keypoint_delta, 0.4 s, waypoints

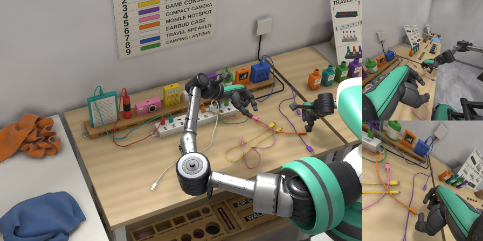R 473 1278 1380, 0 100 0, 0 0 100, 15, tips 17 26 106, 17 68 108, 6 44 75, -10 40 66, -21 39 59. L 241 1096 1253, 63 68 -38, -52 1 -86, 12, tips 15 -28 124, 15 -66 125, 7 -43 75, -10 -41 66, -21 -39 59. Base. Camera 1324, 0 67 74, 100 -1 0

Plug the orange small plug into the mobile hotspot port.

R505553497496499496503499504t500500500i500500500m500500500r500500500l500500500 L500500500497500496502500504t500501500i500500500m499500500r500500500l500500499 B500500500
